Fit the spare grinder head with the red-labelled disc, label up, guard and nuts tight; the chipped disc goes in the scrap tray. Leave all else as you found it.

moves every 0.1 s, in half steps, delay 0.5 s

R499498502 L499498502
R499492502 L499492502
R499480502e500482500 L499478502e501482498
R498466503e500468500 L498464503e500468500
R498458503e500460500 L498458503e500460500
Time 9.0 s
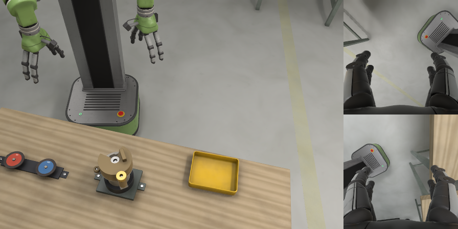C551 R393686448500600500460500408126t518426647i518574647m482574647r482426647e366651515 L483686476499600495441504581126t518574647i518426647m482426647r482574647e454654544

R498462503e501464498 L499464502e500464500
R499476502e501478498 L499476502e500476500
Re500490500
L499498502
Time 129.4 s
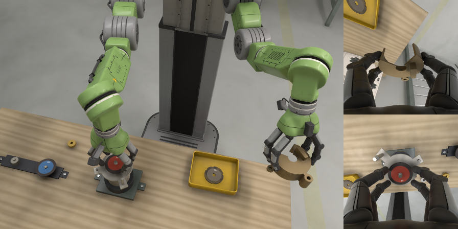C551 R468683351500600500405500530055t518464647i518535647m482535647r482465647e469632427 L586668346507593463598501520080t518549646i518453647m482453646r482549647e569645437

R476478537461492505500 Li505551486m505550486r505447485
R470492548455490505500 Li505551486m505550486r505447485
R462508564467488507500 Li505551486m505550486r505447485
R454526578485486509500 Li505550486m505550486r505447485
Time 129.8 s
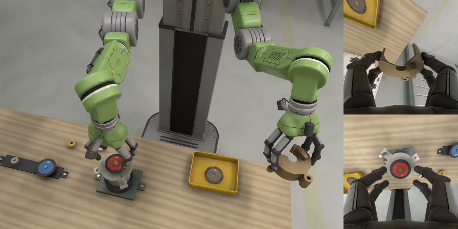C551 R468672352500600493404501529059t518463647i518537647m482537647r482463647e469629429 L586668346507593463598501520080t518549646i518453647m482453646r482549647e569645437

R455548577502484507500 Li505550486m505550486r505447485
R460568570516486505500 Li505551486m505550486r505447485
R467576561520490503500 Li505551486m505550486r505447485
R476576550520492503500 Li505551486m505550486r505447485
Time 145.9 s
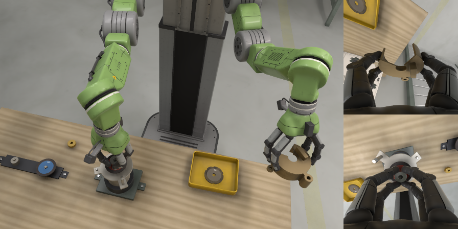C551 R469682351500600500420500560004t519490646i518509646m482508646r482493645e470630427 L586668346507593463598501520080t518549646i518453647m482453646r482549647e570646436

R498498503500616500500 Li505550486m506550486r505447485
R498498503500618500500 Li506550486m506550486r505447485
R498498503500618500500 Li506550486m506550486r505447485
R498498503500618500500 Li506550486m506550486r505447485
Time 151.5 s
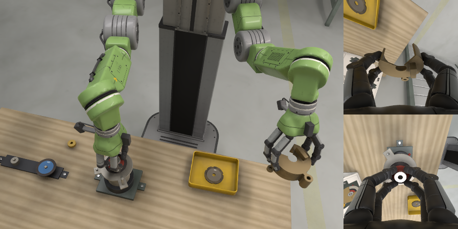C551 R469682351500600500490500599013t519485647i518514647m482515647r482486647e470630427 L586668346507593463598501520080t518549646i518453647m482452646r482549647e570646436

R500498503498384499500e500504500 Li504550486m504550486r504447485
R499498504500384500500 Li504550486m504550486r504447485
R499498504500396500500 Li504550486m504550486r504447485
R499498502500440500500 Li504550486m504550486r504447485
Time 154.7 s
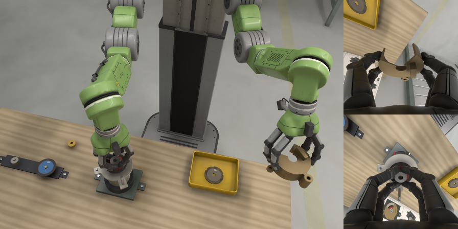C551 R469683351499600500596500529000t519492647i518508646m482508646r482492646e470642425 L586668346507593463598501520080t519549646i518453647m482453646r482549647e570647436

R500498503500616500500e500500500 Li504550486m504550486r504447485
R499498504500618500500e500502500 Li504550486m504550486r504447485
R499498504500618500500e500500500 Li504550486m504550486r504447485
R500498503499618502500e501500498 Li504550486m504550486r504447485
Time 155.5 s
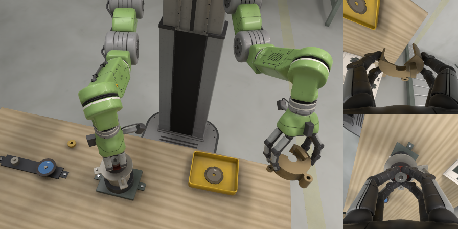C551 R469683351500600501510501400000t519492647i518508646m482508646r482493646e470643424 L586668346507593463598501520080t519549646i518453647m482453646r482549647e570647436

Ri500494498m500494498r500506498 Li504550486m504550486r504447485
Rt500504498i500495498r500505498 Li504550486m504550486r504447485
Rm500495498r500504498 Li504550486m504550486r504447485
R500496503500496500500t500501499i500498499m500498499r500501499 Li504550486m504550486r504447485
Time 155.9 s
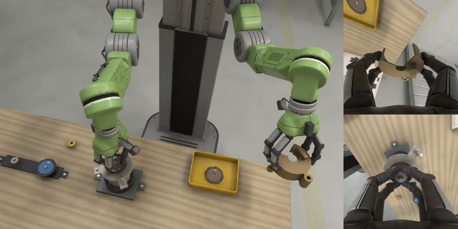C551 R469683351500600500437500422000t519492647i518508646m482508646r482493646e470645424 L586668346507593463598501520080t519549646i518453647m482453646r482549647e570647436

Rt499496500i500503500m500503500r500496500 Li504550486m504550486r504447485
R500496503500496500500t499494500i500505500m500505500r500494500 Li504550486m504550486r504447485
R500496503500480500500t499494500i500505500m500505500r500494500 Li504550486m504550486r504447485
R498496503500438500500t500495500i500505501m500505501r500494501 Li504550486m504550486r504447485
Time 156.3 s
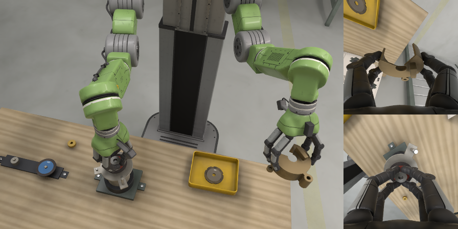C551 R469683351500600500434500425000t519493646i518509646m482509646r482493646e470645424 L586668346507593463598501520080t519549646i518453647m482453646r482549647e570647436

R498498503498402499500t500498501i500502501r500497501 Li504550486m504550486r504447485
R499500504498386499500t501500500m500501500r500499500 Li504550486m504550486r504447485
R499498502500382500500t500501500r500501500 Li504550486m504550486r504447485
R499498502500382500500m500499500 Li504550486m504550486r504447485
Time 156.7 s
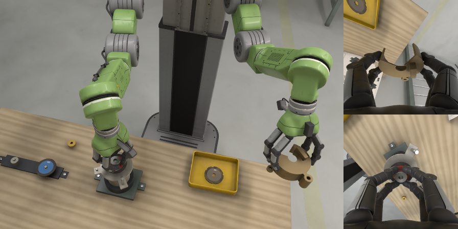C551 R469682351500600500440500420010t518487646i518513646m482513646r482488646e470645424 L586668346507593463598501520080t519549646i518453647m482453646r482549647e570647436

R499498502500384500500 Li504550486m504550486r504447485
R499500504500384500500 Li504550486m504550486r504447485
R499498504500382500500 Li504550486m504550486r504447485
R500498503500382500500 Li504550486m504550486r504447485
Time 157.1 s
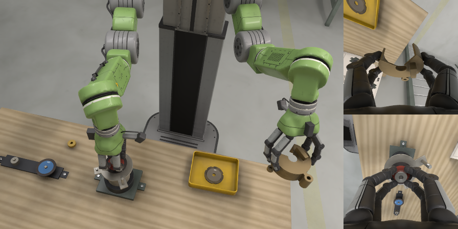C551 R469682351500600500516500401014t519485647i518515647m482515647r482485646e470642425 L586668346507593463598501520080t519549646i518453647m482453646r482549647e570647436

R500498503500384500500 Li504550486m504550486r504447485
R498498503500382500500 Li504550486m504550486r504447485
R498498503498382499500 Li504550486m504550486r504447485
R499500502498384499500 Li504550486m504550486r504447485
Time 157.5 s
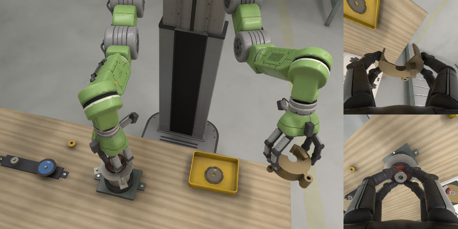C551 R469682351500600501586500450013t518486647i518515647m482514647r482486647e470638426 L586668346507593463598501520080t519549646i518453647m482453646r482549647e570647436

R500500503500384500500 Li504550486m504550486r504447485
R500498503499382502500 Li504550486m504550486r504447485
R499498504499382502500 Li504550486m504550486r504447485
R499498504500384500500 Li504550486m504550486r504447485
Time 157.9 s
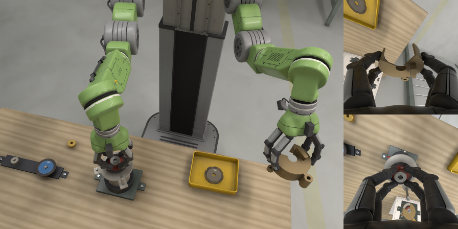C551 R469682351500600500589500545013t518486647i518515647m482514647r482486647e470635426 L586668346507593463598501520080t519549646i518453647m482453646r482549647e570647436

R498498503500384500500 Li504550486m504550486r504447485
R499498502500382500500 Li504550486m504550486r504447485
R499498502500382500500 Li504550486m504550486r504447485
R499498502500382500500 Li504550486m504550486r504447485
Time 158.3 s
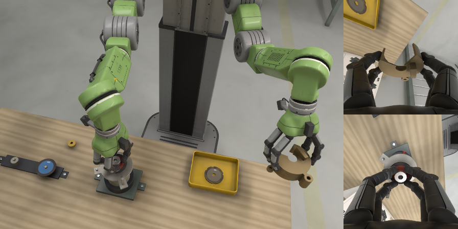C551 R469682351499600500533500594013t518486647i518515647m482514647r482486647e470631427 L586668346507593463598501520080t519549646i518453647m482453646r482549647e570647436

R499498504500384500500e499494502 Li504550486m504550486r504447485
R499498504498384499500e500502500 Li504550486m504550486r504447485
R498498503498382499500e498502499 Li504550486m504550486r504447485
R498498503500382500500 Li504550486m504550486r504447485
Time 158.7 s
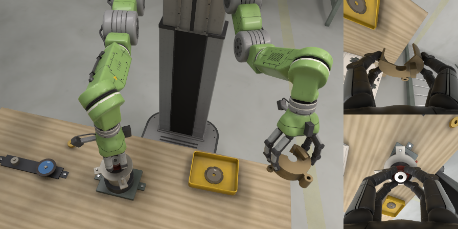C551 R469682351499600500448500586013t518486647i518515647m482514647r482486647e470627428 L586668346507593463598501520080t519549646i518453647m482453646r482549647e570647436

R500500503500398500500e501500496 Li504550486m504550486r504447485e500498497
R500498503500442500500 Li504550486m504550486r504447485
Li504550486m504550486r504447485
R499498502500498500500 Li504550486m504550486r504447485
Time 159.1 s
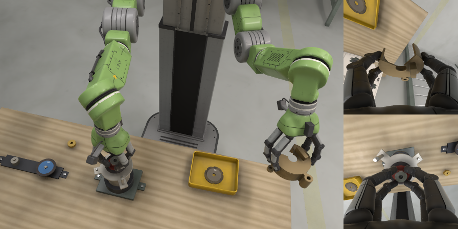C551 R469682351500600499401500515013t518486647i518515647m482514647r482486647e470626428 L586668346507593463598501520080t519549646i518453647m482453646r482549647e570647436

Li504550486m504550486r504447485
Li504550486m504550486r504447485
Li504550486m504550486r504447485
Li504550486m504550486r504447485
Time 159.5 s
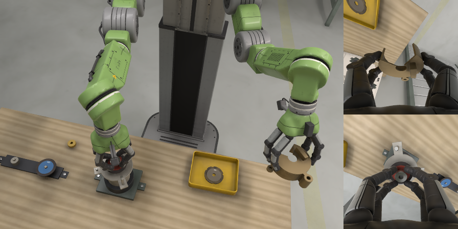C551 R469682351500600500406500467013t518486647i518515647m482514647r482486647e470626428 L586668346507593463598501520080t519549646i518453647m482453646r482549647e570647436

R499500504 Li504550486m504550486r504447485
Li504550486m504550486r504447485
R498498503 Li504550486m504550486r504447485
R498498503 Li504550486m504550486r504447485
Li504550486m504550486r504447485
Rt500501500i500498500m500498500r500501500 Li504550486m504550486r504447485
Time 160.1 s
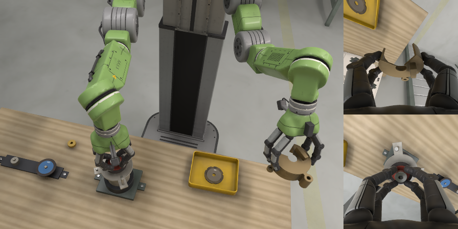C551 R469682351500600500405500467013t518486647i518515647m482514647r482486647e470626428 L586668346507593463598501520080t519549646i518453647m482453646r482549647e570647436

Rt500505500i500494500m500495500r500505500 Li504550486m504550486r504447485
R499498502500504500500m500494500 Li504550486m504550486r504447485
Rt500503500i500493499m500494500r500505500 Li504550486m504550486r504447485
R498498503500506500500t500499500i500499499m500499500r500505500 Li504550486m504550486r504447485
R499500504500538500500t500504498i500494497m500495497r500505498 Li504550486m504550486r504447485
R500500503500584500500t500507497i500492496m500492496r500508496 Li504550486m504550486r504447485
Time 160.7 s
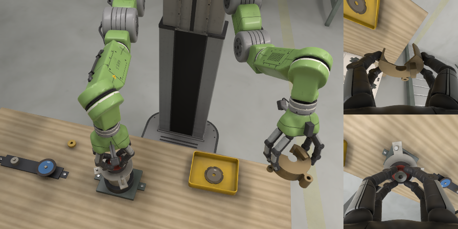C551 R469683351500600500405500468009t518488647i518512647m482512647r482488647e470626428 L586668346507593463598501520080t519549646i518453647m482453646r482549647e570647436

R499498502498610499500i500491496m500492496 Li504550486m504550486r504447485
R498498503498616499500i500492497 Li504550486m504550486r504447485
R498498503500618500500 Li504550486m504550486r504447485
R500498503500618500500 Li504550486m504550486r504447485
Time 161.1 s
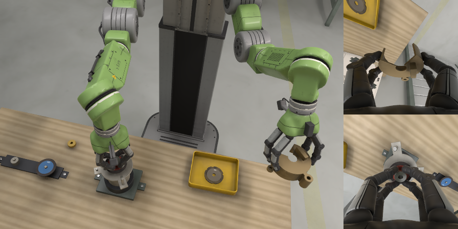C551 R469683351500600500402500480006t518488647i518510647m482509647r482491647e470627428 L586668346507593463598501520080t519549646i518453647m482453646r482549647e570647436

R500498503500618500500i500494498m500494498 Li504550486m504550486r504447485
R499498502500618500500 Li504550486m504550486r504447485
R499498502500616500500 Li504550486m504550486r504447485
R499498502500616500500 Li504550486m504550486r504447485
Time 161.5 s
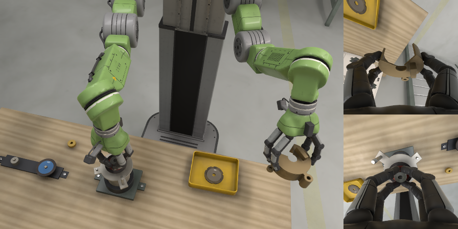C551 R469683351500600500420500561001t519491646i518507646m482508646r482492646e470631427 L586668346507593463598501520080t519549646i518453647m482453646r482549647e570647436

R498498503500618500500 Li504550486m504550486r504447485
R498498503500618500500 Li504550486m504550486r504447485
R498498503500618500500 Li504550486m504550486r504447485
R498498503500616500500 Li504550486m504550486r504447485
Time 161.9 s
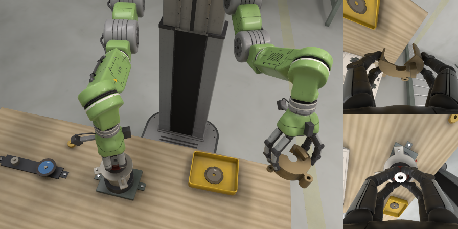C551 R469683351500600500507500600001t519491646i518508646m482508646r482492646e470636427 L586668346507593463598501520080t519549646i518453647m482453646r482549647e570647436

R498498503500616500500 Li504550486m504550486r504447485
R498498503500618500500 Li504550486m504550486r504447485
R498498503500618500500 Li504550486m504550486r504447485
R498498503500616500500e499502494 Li504550486m504550486r504447485
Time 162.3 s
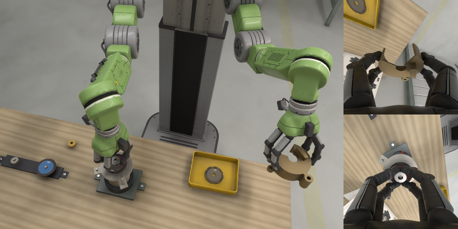C551 R469683351500600500581500558001t519491646i518508646m482508646r482492646e470640426 L586668346507593463598501520080t519549646i518453647m482453646r482549647e570647436

R498498503500616500500e498496499 Li504550486m504550486r504447485
R498498503500618500500e500496497 Li504550486m504550486r504447485
R498498503498618499500e497500498 Li504550486m504550486r504447485
R499498504498618499500 Li504550486m504550486r504447485
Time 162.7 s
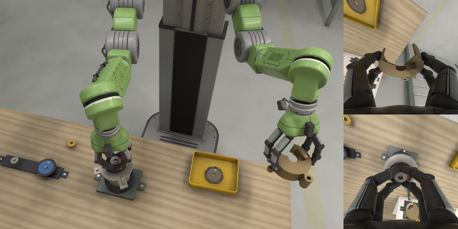C551 R469683351500600500597500474001t519491646i518508646m482508646r482492646e470644424 L586668346507593463598501520080t519549646i518453647m482453646r482549647e570647436

R499498504500618500500e500502497 Li504550486m504550486r504447485
R499498504500618500500i500492497m500493497r500505498e498494499 Li504550486m504550486r504447485e500498500
R499498504500616500500 Li504550486m504550486r504447485
R499498504500616500500 Li504550486m504550486r504447485
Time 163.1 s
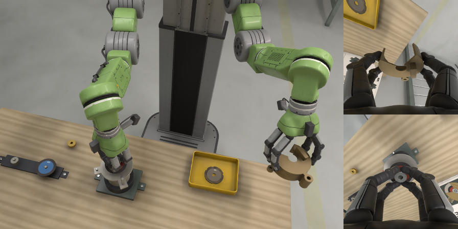C551 R469683351500600500552500414001t519491646i518508646m482508646r482492646e470643424 L586668346507593463598501520080t519549646i518453647m482453646r482549647e570646436

R499498504500582500500 Li504550486m504550486r504447485
R499498504500536500500 Li504550486m504550486r504447485
Li504550486m504550486r504447485
Li504550486m504550486r504447485
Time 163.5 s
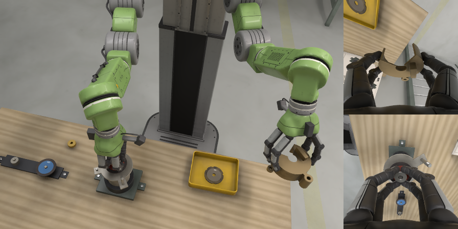C551 R469683351500600500457500410001t519491646i518508646m482508646r482492646e470644424 L586668346507593463598501520080t519549646i518453647m482453646r482549647e570646436

Ri500493497r500504498 Li504550486m505550486r504447485
R499496504498498499500t500502500i500497499m500497499r500502500 Li505550486m505550486r504447485
R499496504498496499500t500499500i500501500m500501500r500499500 Li505550486m505550486r504447485
R499496504500494500500t500499500 Li505550486m505550486r504447485
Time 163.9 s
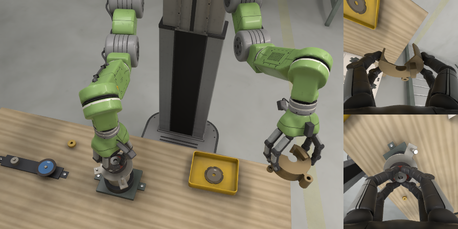C551 R469683351500600500434500425001t519491646i518508646m482508646r482492646e470645424 L586668346507593463598501520080t519549646i518453647m482453646r482549647e570646436

R499496504500494500500t500498500i500501500m500502500r500498500 Li505550486m505550486r504447485
R500496503500464500500t500497500i500502500m500502500r500498500 Li505550486m505550486r504447485
R499498502500420500500t500497500i500502500m500503500r500497500 Li505550486m505550486r504447485
R498498503500396500500i500502499r500497499 Li505550486m505550486r504447485
R499498504500390500500m500502500 Li505550486m505550486r504447485
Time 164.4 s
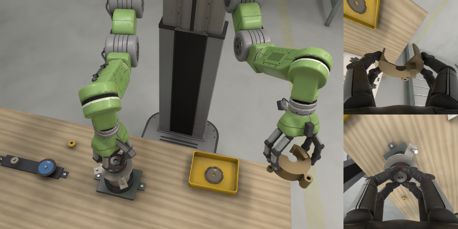C551 R469683351500600500436500423004t519490646i518509647m482509646r482491646e469646424 L586668346507593463598501520080t519549646i518453647m482453646r482549647e570646436

R500498503500388500500r500499500 Li505550486m505550486r504447485
R499498502500388500500i500499499 Li505550486m505550486r504447485
R498500503500390500500i500501500 Li505550486m505550486r504447485
R498498503500390500500m500501500 Li505550486m505550486r504447485
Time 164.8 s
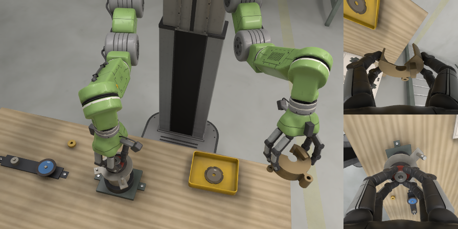C551 R468683351500600500481500402010t519487646i518512647m482512646r482488646e469644424 L586668346507593463598501520080t519549646i518453647m482453646r482549647e570646436

R499498504500390500500 Li505550486m505550486r504447485
R500498503500388500500 Li505550486m505550486r504447485
R500498503500388500500 Li505550486m505550486r504447485
R500498503500390500500 Li505550486m505550486r504447485
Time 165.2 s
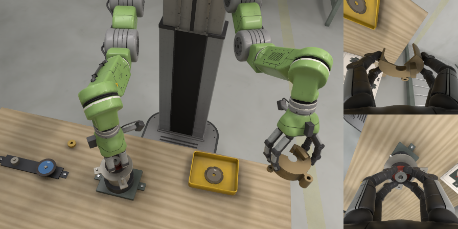C551 R469683351500600501560500420011t519487646i518513646m482513646r482487646e470641425 L586668346507593463598501520080t519549646i518453647m482453646r482549647e570646436

R498498503500390500500r500499500 Li505550486m505550486r504447485
R498498503500390500500 Li505550486m505550486r505447485
R499500502500388500500 Li505550486m505550486r505447485
R500500503500388500500 Li505550486m505550486r505447485
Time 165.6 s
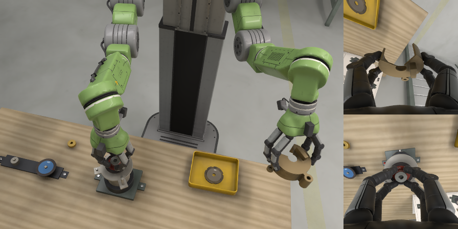C551 R469683351500600501600500491011t519487646i518514646m482514647r482487646e470637426 L586668346507593463598501520080t519549646i518453647m482453646r482549647e570646436

R500498503498390499500t499499500 Li505550486m505550486r505447485
R498498503498390499500 Li505550486m505550486r505447485
R498498503500388500500 Li505550486m505550486r505447485
R499498504500388500500 Li505550486m505550486r505447485
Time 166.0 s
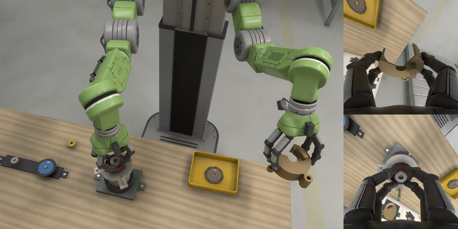C551 R469683351499600500574500567011t519487646i518514646m482514647r482486646e470634427 L586668346507593463598501520080t519549646i518453647m482453646r482549647e570646436

R500498503500390500500 Li505550486m505550486r505447485
R499498502500390500500 Li505550486m505550486r505447485
R499498502500388500500 Li505550486m505550486r505447485
R499498504498388499500e500494500 Li505550486m505550486r505447485
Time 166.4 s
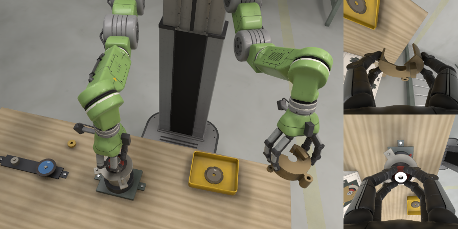C551 R468683351500600500500500600012t518486646i518514646m482514647r482486646e470630428 L586668346507593463598501520080t519549646i518453647m482453646r482549647e570646436

R499498504498390499500 Li505550486m505550486r505447485
R498498503500392500500e500500497 Li505550486m505550486r505447485
R499498502500422500500 Li505550486m505550486r505447485
R500498503500466500500 Li505550486m505550486r505447485
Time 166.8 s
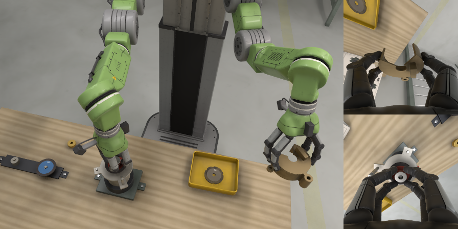C551 R469683351500600500425500567012t518486646i518514646m482514647r482486646e470626428 L586668346507593463598501520080t519549646i518453647m482453646r482549647e570646436

Li505550486m505550486r505447485
Li505550486m505550486r505447485
Rt500501500m500499500 Li505550486m505550486r505447485
Rt500504500i500496500m500495500r500504500 Li505550486m505550486r505447485
